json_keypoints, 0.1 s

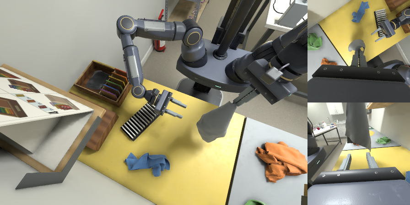R 472 -80 162, -2 99 -14, 100 2 0, 46. L 460 73 385, 28 -22 -94, -60 -80 0, 2. Base. Camera 740 -70 801, -36 -21 -91, -43 90 -4
{"right": {"points": [473.6, -198.7, 179.7, 438.3, -80.5, 162.3, 504.8, -79.4, 162.3]}, "left": {"points": [426.6, 98.6, 497.4, 453.6, 64.0, 385.1, 466.8, 81.5, 385.1]}, "base": [0.0, 0.0, 0.000]}

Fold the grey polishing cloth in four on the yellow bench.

{"right": {"points": [474.6, -198.0, 180.7, 438.6, -80.0, 164.2, 505.0, -78.4, 164.4]}, "left": {"points": [424.1, 93.1, 498.3, 452.9, 62.5, 385.3, 464.7, 82.8, 385.2]}, "base": [0.1, 0.0, 0.000]}
